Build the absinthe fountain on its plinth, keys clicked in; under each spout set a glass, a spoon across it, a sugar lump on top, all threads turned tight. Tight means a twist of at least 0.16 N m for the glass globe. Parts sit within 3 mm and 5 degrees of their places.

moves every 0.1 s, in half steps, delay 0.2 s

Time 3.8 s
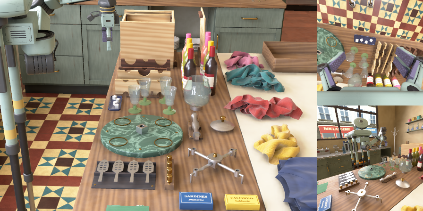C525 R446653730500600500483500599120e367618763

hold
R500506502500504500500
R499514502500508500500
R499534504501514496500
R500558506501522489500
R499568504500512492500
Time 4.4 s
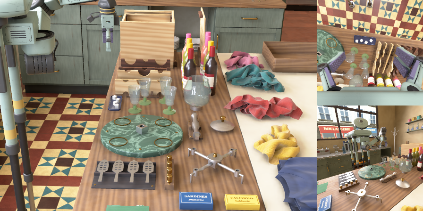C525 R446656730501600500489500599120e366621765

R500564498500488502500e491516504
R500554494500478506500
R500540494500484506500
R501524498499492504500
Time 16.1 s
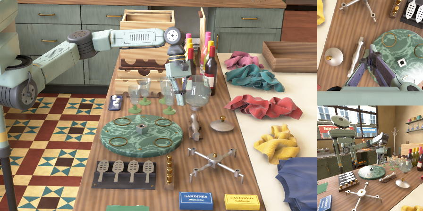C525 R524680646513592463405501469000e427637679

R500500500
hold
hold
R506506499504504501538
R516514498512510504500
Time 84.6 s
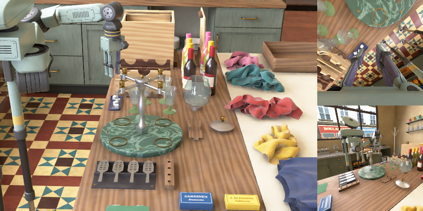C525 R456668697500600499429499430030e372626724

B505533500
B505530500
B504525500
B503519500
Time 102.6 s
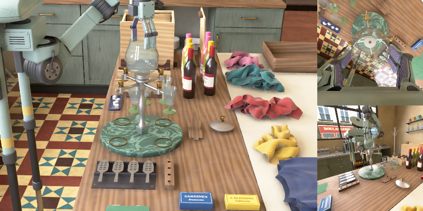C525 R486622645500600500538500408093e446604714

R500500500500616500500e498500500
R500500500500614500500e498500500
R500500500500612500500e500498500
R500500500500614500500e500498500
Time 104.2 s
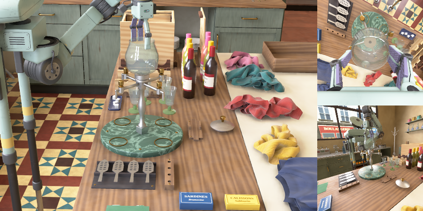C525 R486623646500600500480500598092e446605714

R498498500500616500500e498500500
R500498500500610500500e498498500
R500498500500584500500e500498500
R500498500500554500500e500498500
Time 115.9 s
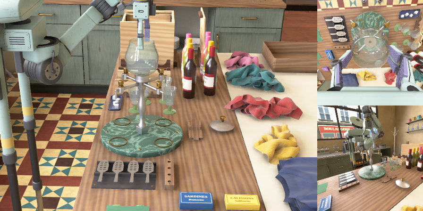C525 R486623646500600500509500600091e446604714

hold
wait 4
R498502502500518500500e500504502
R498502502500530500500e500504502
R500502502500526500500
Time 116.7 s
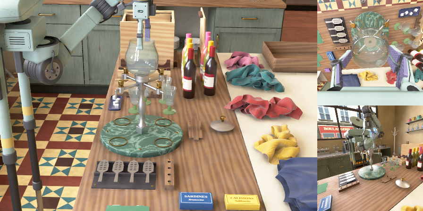C525 R486623646500600500513500599091e446605714

R500502500
hold
hold
R502504500500498500490
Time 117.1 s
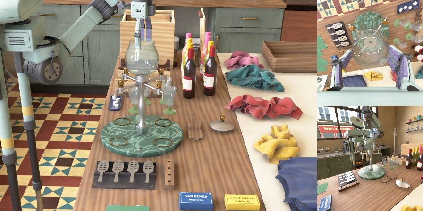C525 R486623646500600500521500598091e446605714

R502504500500490500500
R502504500500488500500
hold
hold
hold
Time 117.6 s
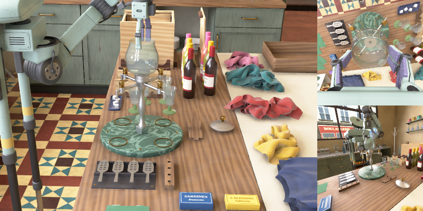C525 R486623646500600500516500599091e445604714

hold
R502504500500500500529
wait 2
R500500500
hold
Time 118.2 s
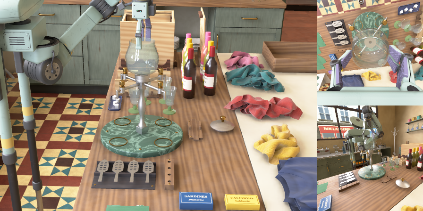C525 R486623646500600500516500599099e445605714

hold
hold
hold
hold
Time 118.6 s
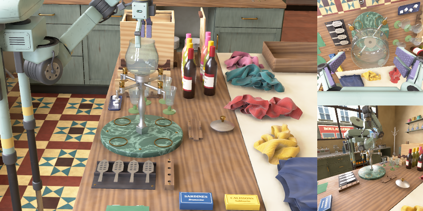C525 R486623646500600500516500599120e445604714

hold
hold
hold
hold
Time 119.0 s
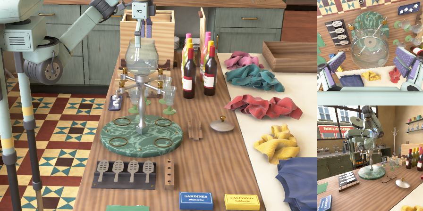C525 R486623646500600500516500599120e445604714

hold
hold
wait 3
R506486501501500496500
R514470504499498492500
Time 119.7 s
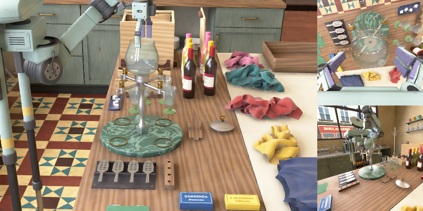C525 R486623646500600500516500599120e445604714

R532452513498494486500e489478492
R553446524497488481500e487476490
R579460538499478482500
R594490548500466486460
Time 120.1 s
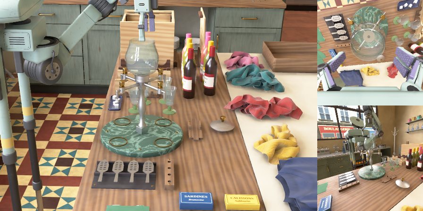C525 R492614648509600499512500599120e443601713

R598522549501458490460
R596544546501452494460
R591560542500446498460
R588572537500444500460
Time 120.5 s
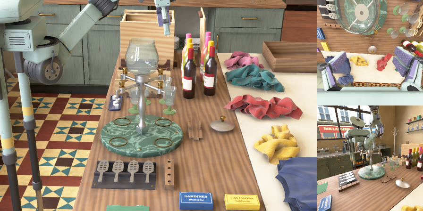C525 R512616658516599503484500599110e446601710

R582580534497442504460
R577586529495442505460
R573592527495440507460
R569592524493440509466
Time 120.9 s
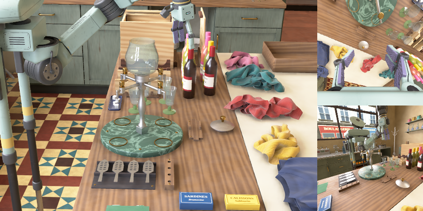C525 R529632665510599506445500584074e453607707

R565592524488438510500
R564596521484438510500
R563598523480438511500
R563598525474438510500
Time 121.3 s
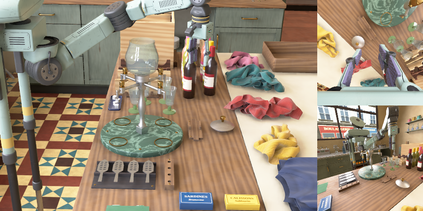C525 R543651670501600501415500552040e463617702

R563598525469440508500
R561600525463442507500
R556600518461450504500
R551602508460458500500
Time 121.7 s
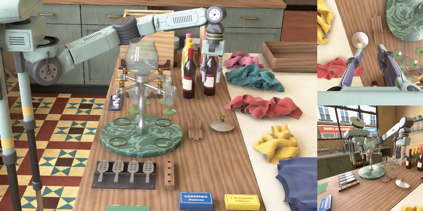C525 R556671676497598478401500512040e470631700

R542600492464468497500
R529594478470474496500
R516568474480484497500
R509544479490492499500
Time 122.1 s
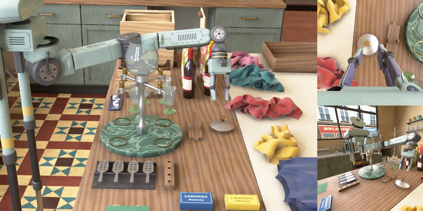C525 R565691675506589455401500487040e471647703

R504518488496496497500
R501508494
hold
hold
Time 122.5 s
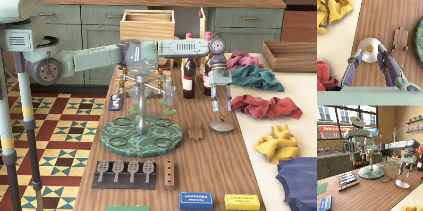C525 R566697672509587451401500483040e470651706

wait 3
R501516492
R502530484500502502500
R503538480
R503532480
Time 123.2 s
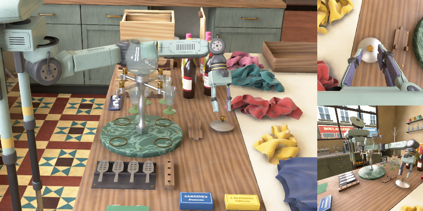C525 R566699671508587451401500483040e471653705

R502520488
hold
hold
R500500500500500500460
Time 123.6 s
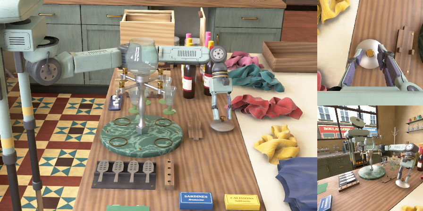C525 R566705668507587451401499484040e472655703

hold
R500500500
hold
hold
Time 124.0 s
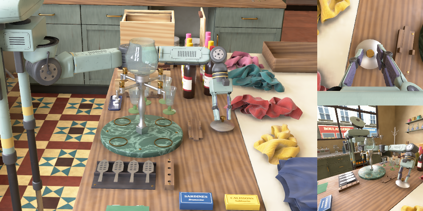C525 R567705668507587451401499484028e472655703

hold
hold
hold
hold
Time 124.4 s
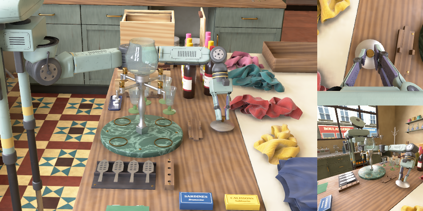C525 R567705668507587451401499484020e472655703

hold
R500486500
R498470500500502498500
R486442500498506498500
R472422498498508500500
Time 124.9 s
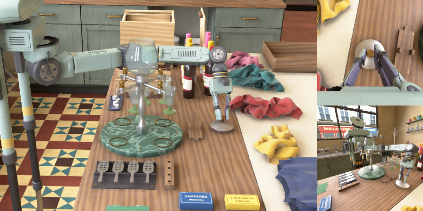C525 R567703668508587451401499484020e472654704

R462406494500506502500
R457400490500504502500
R455394487
R455396487
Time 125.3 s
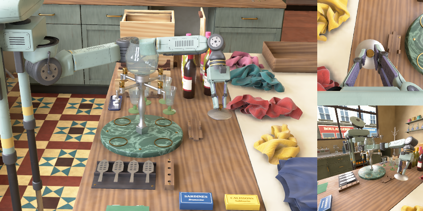C525 R561686667506587450401500488020e467645710

R454396485
R454398483
R454398481
R454400481
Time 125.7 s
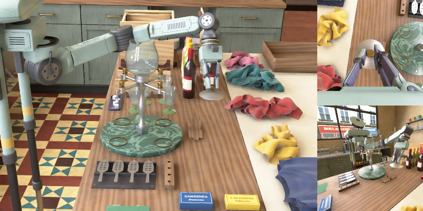C525 R551664664506587450401500488020e462635715

R452400481e480444501
R452400481e478442499
R449398478500502500500
R449402478
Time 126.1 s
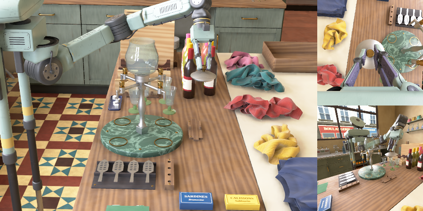C525 R541643661506587450401500489020e457623715

R444404480
R442406479
R438408479
R434412480
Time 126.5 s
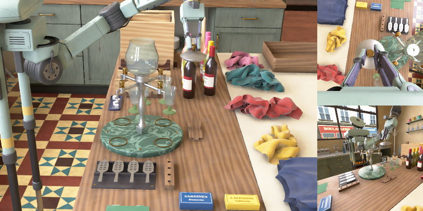C525 R530622656505587450401500489020e452613714

R424422481502502502500e472468500
R414438483e474484512
R402462482
R395484485498502500500
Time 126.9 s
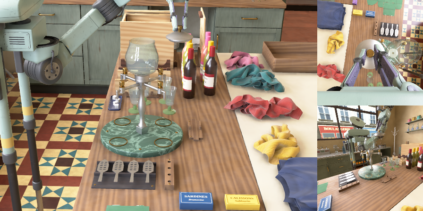C525 R515605652505587451401500490020e446606715

R397508483498504502500
R407522484
R433524486500504502500
R461516490
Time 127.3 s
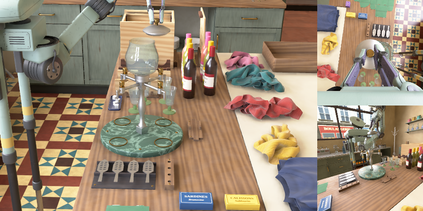C525 R493603648505587451400500491020e436608724

R482510495
hold
hold
hold
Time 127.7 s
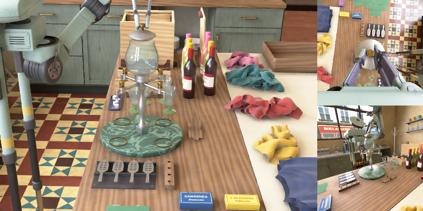C525 R486606646503587451400500492020e434609727

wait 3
R500508500
R500516500502502500500
R502522500
R502520500
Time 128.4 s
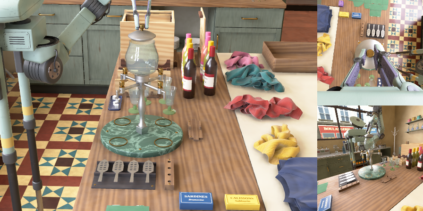C525 R486607646503587451400499492020e434610727

R500512500
hold
R500500500
hold
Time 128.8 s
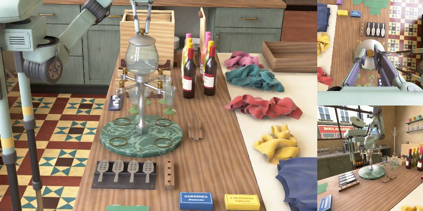C525 R486610646503587451400499493020e435612728

R500500500500500500516
hold
hold
hold
hold
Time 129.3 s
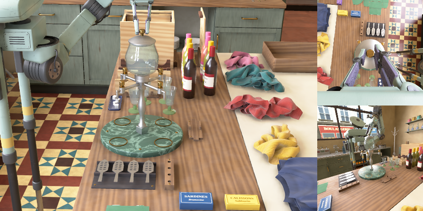C525 R486611646503587451400499493029e435612728

hold
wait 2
R501488508500500500540
R499478518498498500540
R499478546492494499540
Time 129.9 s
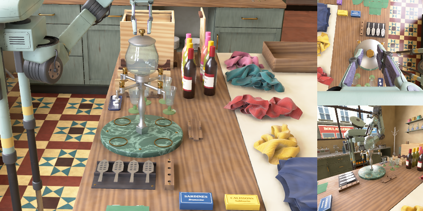C525 R486610647503587451400499493036e434611728

R499488577486492498537
R504506598484492498500e457548548
R509522604484490500500
R514540599486488500500
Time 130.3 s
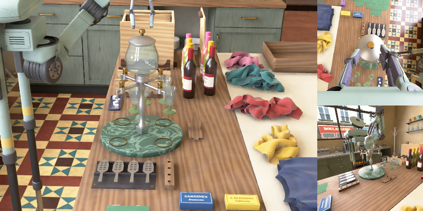C525 R486607658506584446401500489061e428617735

R521556594488486498500
R526568583492484497500
R530578573494482497500
R531586563496480499500
